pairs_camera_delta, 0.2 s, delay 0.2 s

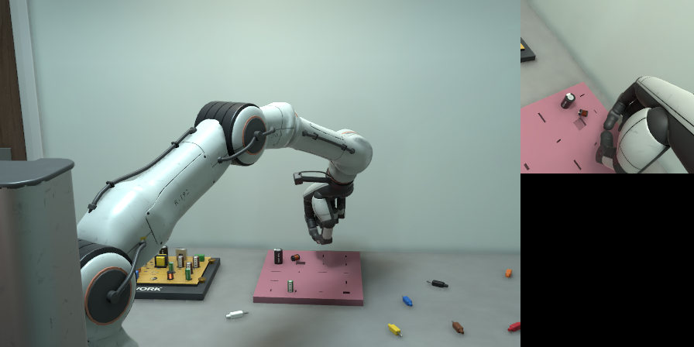R 146 171 1547, 2 97 25, -24 -24 94, 0, tips 24 53 154, 27 78 157, 9 62 99, -14 58 88, -30 57 79. Base. Camera 593, -3 -97 -23

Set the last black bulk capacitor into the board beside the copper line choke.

position x=-1 y=-7 z=-2 rotation rx=-0.1 ry=+0.0 rz=+0.1 grip=+16 thumb thumb_x=+0 thumb_y=-13 thumb_z=+1 index index_x=-2 index_y=+15 index_z=+0 middle middle_x=+0 middle_y=+0 middle_z=+7 ring ring_x=+0 ring_y=-2 ring_z=+5 little little_x=+0 little_y=-1 little_z=+5 | base forward=+0 left=+0 turn_left=+0.0
